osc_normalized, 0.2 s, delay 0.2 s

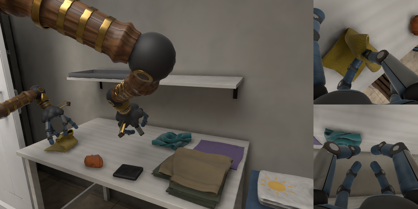R 691 -264 161, 66 12 -74, 39 79 47, 40, tips 0 -30 179, 30 0 179, 0 30 179, -30 0 179. L 601 188 87, 13 -47 -87, 25 -84 49, 4, tips 0 2 177, 116 0 177, 0 -22 176, -115 0 177. Base. Camera -153 -836 545, 85 46 -25, 47 -88 -3

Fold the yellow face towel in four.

[0.000, 0.000, 0.000, 0.000, 0.000, 0.000, 0.58, 0.000, 0.000, 0.000, 0.000, 0.000, 0.000, 0.000, 0.000, 0.000, 0.000, 0.000, 0.000, -0.015, 0.058, -0.037, -0.096, -0.024, 0.000, 1.00, 0.000, 0.000, 0.000, 0.000, 0.000, 0.000, 0.000, 0.000, 0.000, 0.000, 0.000, 0.000, 0.000, 0.000, 0.000]
